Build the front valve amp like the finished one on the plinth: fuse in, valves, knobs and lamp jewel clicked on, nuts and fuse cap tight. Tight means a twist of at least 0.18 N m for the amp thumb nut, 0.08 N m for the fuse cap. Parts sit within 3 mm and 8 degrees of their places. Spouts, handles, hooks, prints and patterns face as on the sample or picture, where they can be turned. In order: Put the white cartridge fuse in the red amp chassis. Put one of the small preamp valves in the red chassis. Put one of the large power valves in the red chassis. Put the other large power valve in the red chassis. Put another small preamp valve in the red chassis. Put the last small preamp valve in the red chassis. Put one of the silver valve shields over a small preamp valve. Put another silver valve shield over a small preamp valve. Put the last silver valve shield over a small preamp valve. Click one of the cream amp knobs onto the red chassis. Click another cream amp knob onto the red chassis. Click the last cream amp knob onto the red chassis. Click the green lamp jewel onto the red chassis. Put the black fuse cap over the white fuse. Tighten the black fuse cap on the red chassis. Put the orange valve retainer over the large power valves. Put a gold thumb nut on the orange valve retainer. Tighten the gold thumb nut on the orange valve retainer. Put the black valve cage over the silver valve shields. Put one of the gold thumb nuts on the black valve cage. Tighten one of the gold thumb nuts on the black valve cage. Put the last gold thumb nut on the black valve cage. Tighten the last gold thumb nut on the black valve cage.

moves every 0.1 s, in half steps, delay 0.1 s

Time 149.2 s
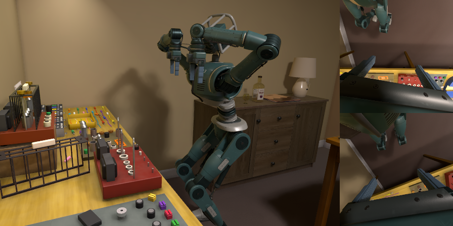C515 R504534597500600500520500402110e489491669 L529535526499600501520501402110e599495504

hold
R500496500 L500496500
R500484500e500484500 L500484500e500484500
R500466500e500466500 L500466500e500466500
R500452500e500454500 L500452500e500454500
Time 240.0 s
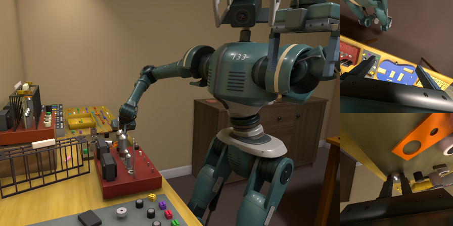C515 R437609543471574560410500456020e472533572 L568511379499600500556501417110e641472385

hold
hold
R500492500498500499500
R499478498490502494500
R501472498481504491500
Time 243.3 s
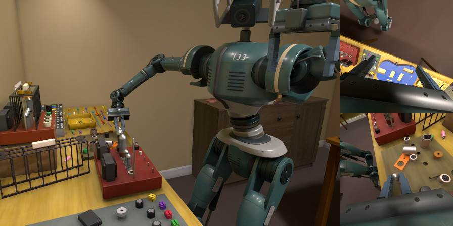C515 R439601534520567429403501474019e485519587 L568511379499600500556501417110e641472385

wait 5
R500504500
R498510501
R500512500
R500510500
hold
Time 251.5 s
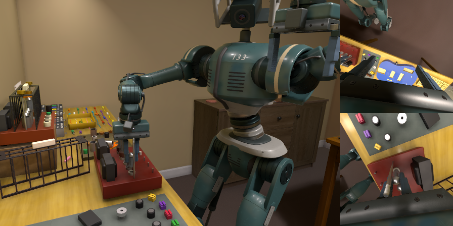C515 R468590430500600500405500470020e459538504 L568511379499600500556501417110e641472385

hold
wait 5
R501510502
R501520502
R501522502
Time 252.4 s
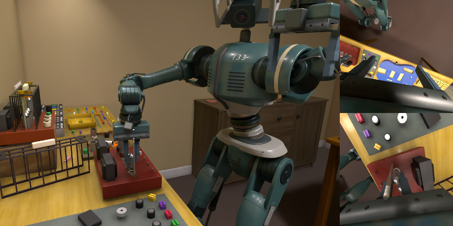C515 R469592431500600500405500470020e459539504 L568511379499600500556501417110e641472385

R500520500
R500518500
R500520500
R500522500
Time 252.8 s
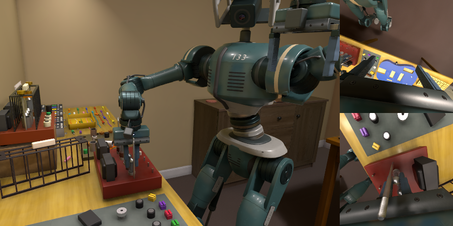C515 R468595431500600500405500470020e459541504 L568511380499600500556501417110e641472385

R500528500
R500530500
hold
hold
R500514500
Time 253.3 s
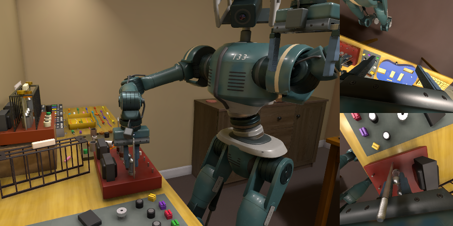C515 R468595431500600500405500470019e459541504 L568511380499600500556501417110e641472385

R500500500
R502498499
hold
hold
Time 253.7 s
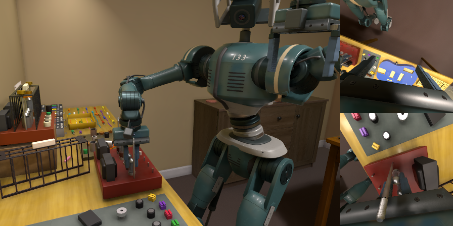C515 R468595431500600500405500470019e459541504 L568511379499600500556501417110e641473385

hold
R502498499500500500511
hold
R500498500
hold
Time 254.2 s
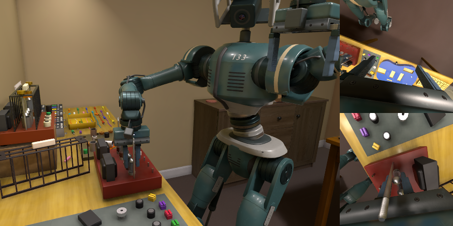C515 R469595431500600500405500470030e459541504 L568511379499600500556501417110e641472385

R498496501
R500478500
R499454502500500500509
R492434508
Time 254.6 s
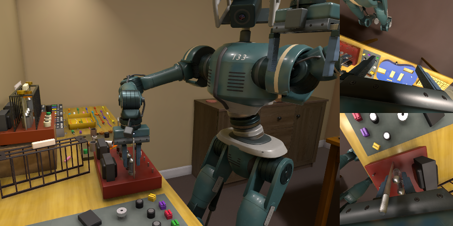C515 R469592431500600500405500470030e458538504 L568511379499600500556501417110e641472385

R485426521500498500500
R466430543
R449440564500498500500
R437458580502498499500
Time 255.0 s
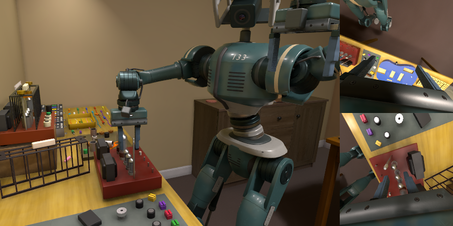C515 R464577437500600500405500469039e455531512 L568511379499600500556501417110e641472385

R433470587502496499500
R431484588
R428492591500496500500
R428502591
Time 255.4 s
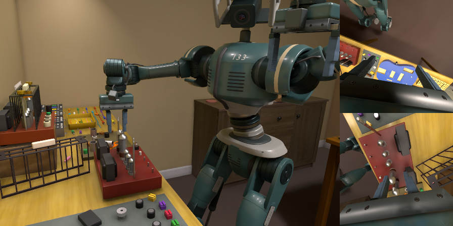C515 R450571455500600500406500467039e454528531 L568511379499600500556501417110e641472385

R430508590500498500500
R430516590500498500500
R430520590500496500500
R431528586
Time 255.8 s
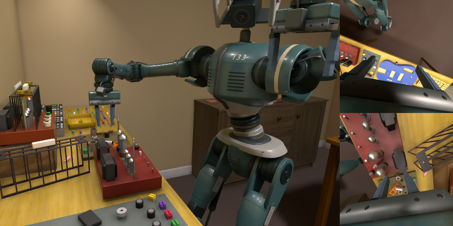C515 R435573474500600500406500465039e457528546 L568511379499600500556501417110e641472385

R433536585502498499500
R437550580502498499500
R443560572
R457570556501498502500
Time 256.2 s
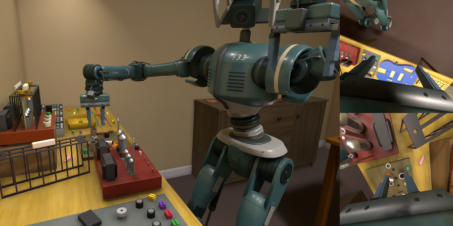C515 R421582492501600501407501463039e461529555 L568511379499600500556501417110e641472385

R473572537
R488564516
R495550504
R499530498
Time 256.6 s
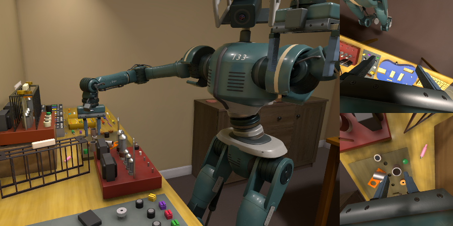C515 R416596498500600501407500462039e462533556 L568511379499600500556501417110e641472385

R502514499
hold
R500502500
hold
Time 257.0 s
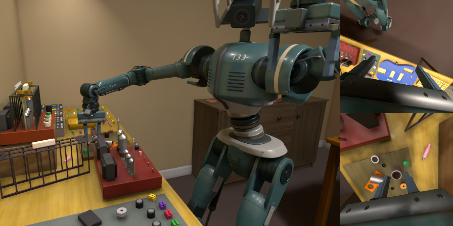C515 R416599498500600501407500462039e462534556 L568511379499600500556501417110e641472385

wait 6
R500510500
R500522500
R501528502
R501524502
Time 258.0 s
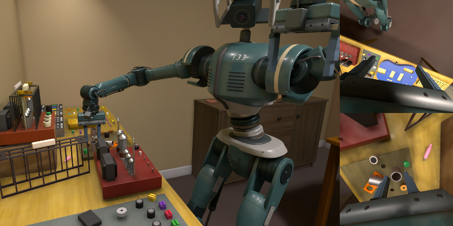C515 R416602498500600501407500462039e462535555 L568511379499600500556501417110e641472385

R500514500
hold
hold
R500500500500500500461
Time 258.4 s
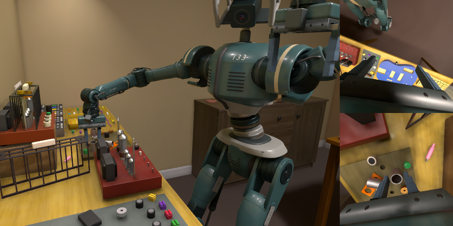C515 R416604498500600501407500462039e462536555 L568511379499600500556501417110e641472385

hold
hold
hold
R500496500
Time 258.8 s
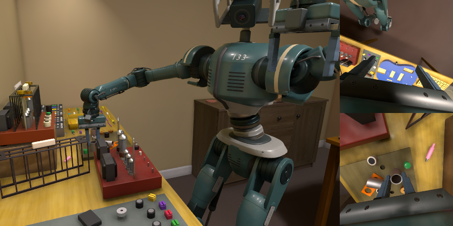C515 R416604498500600501407500462029e462536555 L568511379499600500556501417110e641472385

R501478498
R505452495
R515426481e495468504
R528412467e494468500
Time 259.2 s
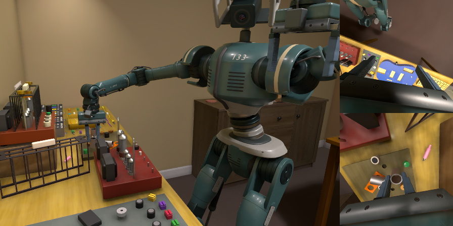C515 R417595497500600501407500462029e462532556 L568511380499600500556501417110e641472385

R541410455
R549416447
R555422439
R560426433
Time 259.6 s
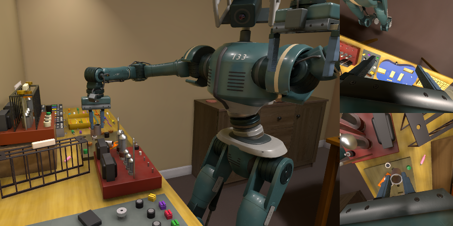C515 R427577486500600501407500462029e459528552 L568511379499600500556501417110e641472385

R563434430
R565442428
R568450425
R571458422
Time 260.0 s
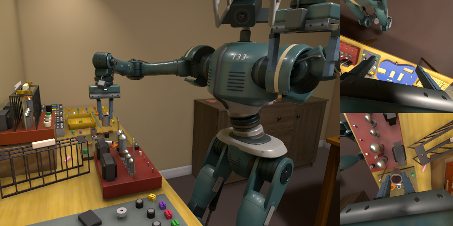C515 R441565471500600501407500463029e456525542 L568511379499600500556501417110e641472385

R573470419e485478432
R573486419e488474429
R565512428e494492433
R556536441e498510442
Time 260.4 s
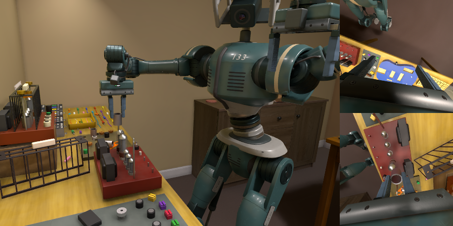C515 R456562454500600501407500462029e453522527 L568511379499600500556501417110e641472385

R537558461
R520568476
R509564489
R503550497
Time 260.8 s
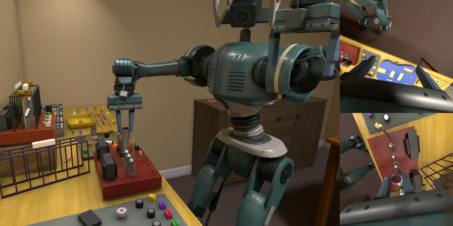C515 R461575448500600501407500463029e454527521 L568511379499600500556501417110e641472385

R500530500
R500514500
hold
R500500500
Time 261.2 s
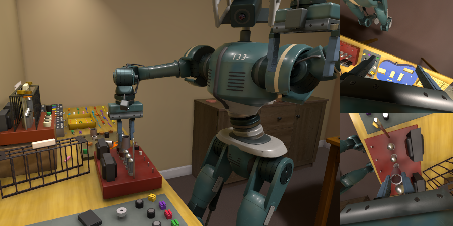C515 R461579448500600501407500462029e454529522 L568511379499600500556501417110e641472385

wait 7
R500510500500500500509
R500522500
R500540500500500500509
R500550500500500500509
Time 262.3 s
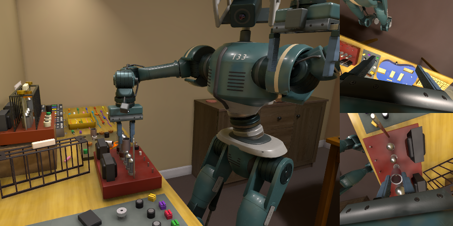C515 R461583448500600501407500462030e454531522 L568511379499600500556501417110e641472385

R500550500
R500542500498500501509
R500530500
R500522500500500500500
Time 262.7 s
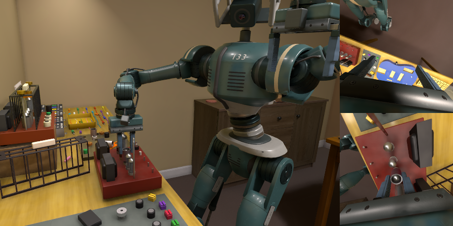C515 R461592448500600500407500462030e455535522 L568511379499600500556501417110e641472385

R500518500
R500516500
hold
R500502500
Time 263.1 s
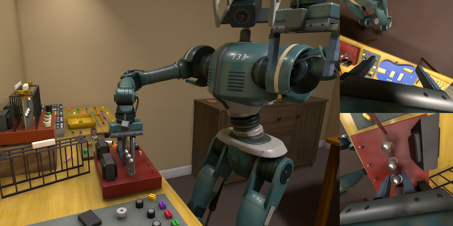C515 R461595448500600501407500462030e456537522 L568511379499600500556501417110e641472385

hold
hold
R500502500500500500510
hold
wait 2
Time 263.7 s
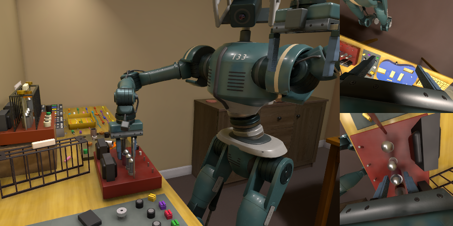C515 R461595448500600501407500462040e456537522 L568511379499600500556501417110e641472385

R500486500
R500466500
R499438504
R495412512
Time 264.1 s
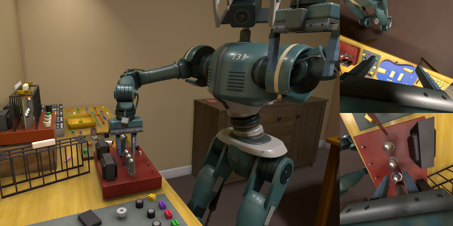C515 R461589449500600500407500462040e455534522 L568511379499600500556501417110e641472385

R490404530
R482412555500502500500
R474432578
R466452595501504498500
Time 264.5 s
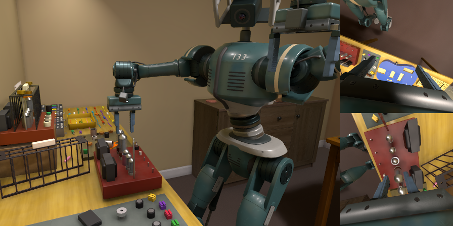C515 R458570459499600500407499463040e454526532 L568511379499600500556501417110e641472385

R460474603501504498500
R456490604500504500500
R452502603500504500500
R450510601502504499500
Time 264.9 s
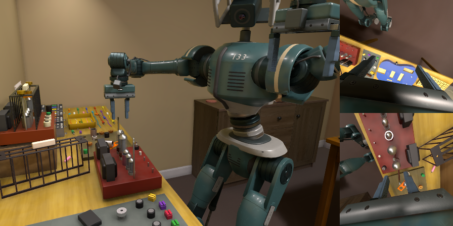C515 R449567480500600500406500466040e459523553 L568511379499600500556501417110e641472385

R445518601502504499500
R443522599
R442526595500504500500
R439530594
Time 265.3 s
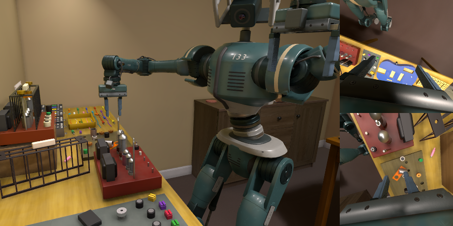C515 R437571501501600500405501468040e468522569 L568511379499600500556501417110e641472385

R438534590501504502500
R436536589501504502500
R435540587
R434542583500504500500
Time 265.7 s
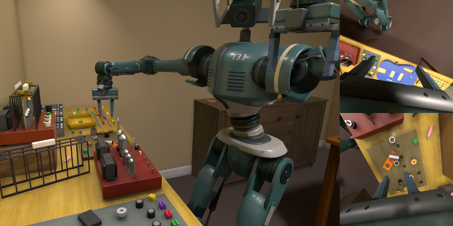C515 R424579520500600500404500471040e473522576 L568511379499600500556501417110e641472385

R431546580
R430550578500504500500
R437550570e488506487
R444550559502502501500
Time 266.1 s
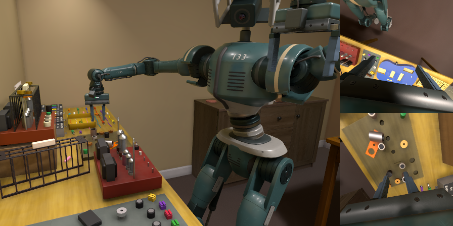C515 R410589537501600500404501473040e472524575 L568511379499600500556501417110e641472385

R454546542501502502500
R472544525
R485532513
R495518504
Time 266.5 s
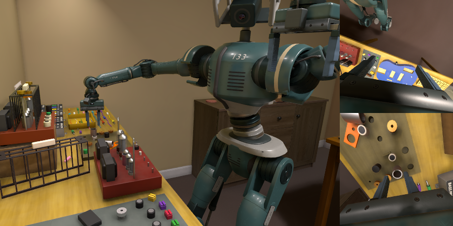C515 R403598543501600500403501474040e470526571 L568511379499600500556501417110e641472385

hold
R500504500
R500502500
hold
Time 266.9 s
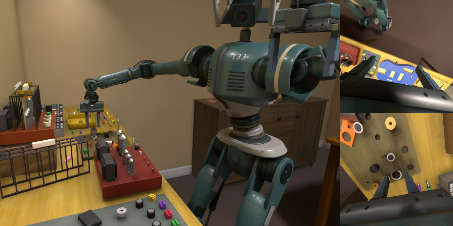C515 R403599543500600500403500474040e470527571 L568511379499600500556501417110e641472385

hold
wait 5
R500510500
R500522500
R500528500
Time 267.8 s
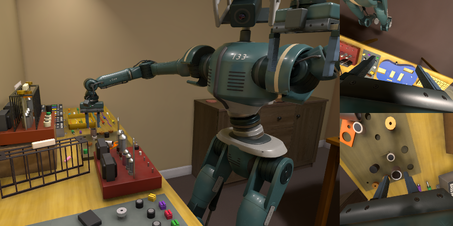C515 R403600543500600500403500474040e469527570 L568511379499600500556501417110e641472385

R500524500
R500514500
hold
hold
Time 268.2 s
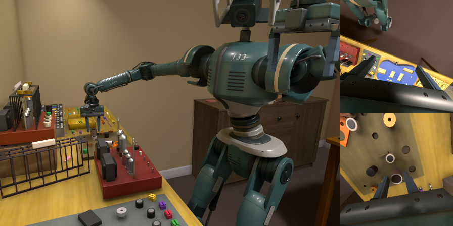C515 R403604543500600500403500474040e469528570 L568511379499600500556501417110e641472385

R500500500500500500460
hold
hold
hold
R500496500
